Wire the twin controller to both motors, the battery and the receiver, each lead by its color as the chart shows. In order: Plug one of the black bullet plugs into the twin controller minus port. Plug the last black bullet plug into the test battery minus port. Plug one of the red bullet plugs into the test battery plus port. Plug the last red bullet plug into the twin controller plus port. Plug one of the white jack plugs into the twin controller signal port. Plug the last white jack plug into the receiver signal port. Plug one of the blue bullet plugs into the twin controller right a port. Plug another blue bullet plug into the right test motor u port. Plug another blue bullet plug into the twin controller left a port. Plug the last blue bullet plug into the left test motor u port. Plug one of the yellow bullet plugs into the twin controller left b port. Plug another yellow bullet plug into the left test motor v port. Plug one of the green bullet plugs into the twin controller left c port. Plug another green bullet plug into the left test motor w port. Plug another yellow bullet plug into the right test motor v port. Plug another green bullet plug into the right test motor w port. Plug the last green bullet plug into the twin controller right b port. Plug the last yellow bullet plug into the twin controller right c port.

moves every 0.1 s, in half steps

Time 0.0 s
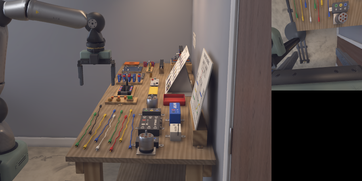C515 R462591597500600500600500490110e373523606

hold
B502500500
B509500500
B518500500
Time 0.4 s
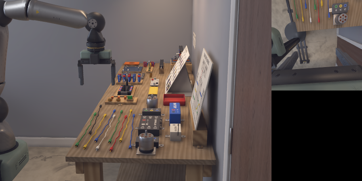C515 R463591599500600500600500490110e373523608

B527500500
B535500500
B542500500
B549501500
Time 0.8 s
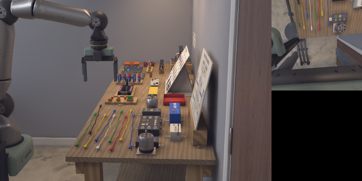C515 R464591616500600500600500490110e375523623

B554501500
B559500500
B563500500
B566500500
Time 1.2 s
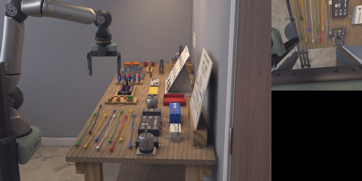C515 R467591643500600500600500490110e377523648

B568500500
B568501500
B567501501
B566500501
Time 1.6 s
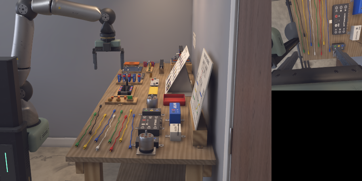C515 R469591673500600500600500490110e380523679

B563500500
B559500500
B554500500
B548500500
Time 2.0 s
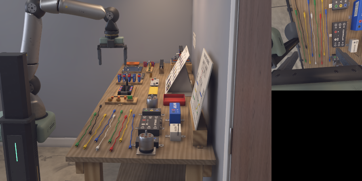C515 R472591699500600500600500490110e382523705

B541500500
B533501500
B525501500
B517499500
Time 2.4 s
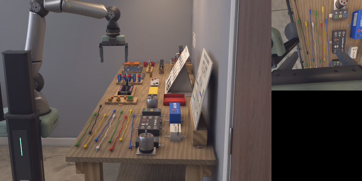C515 R473591712500600500600500490110e383523721

B509499500
hold
hold
hold
